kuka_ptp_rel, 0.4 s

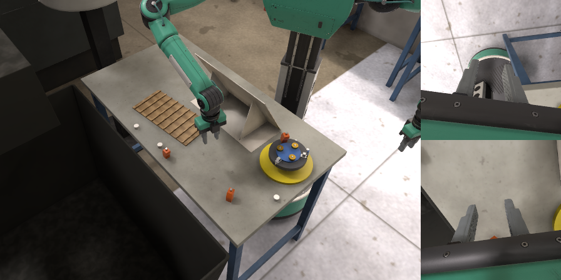R joints 77 35 -110 95 -105 64 11, 557 -172 1008, 0 1 -100, -81 59 0, 40. L joints -4 98 -52 121 62 -39 -90, 270 516 1006, 0 0 -100, 75 -66 0, 35. Torso joints 908. Base. Camera 1337 211 2023, -58 -29 -76, -44 90 -1

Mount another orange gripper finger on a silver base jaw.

R: PTP_REL {A1 -0.26, A2 6.61, A3 0.67, A4 -6.23, A5 4.31, A6 -2.02, A7 -19.18}
L: PTP_REL {A1 -0.01, A2 -0.01, A3 0.00, A4 -0.07, A5 0.09, A6 0.04, A7 -0.11}
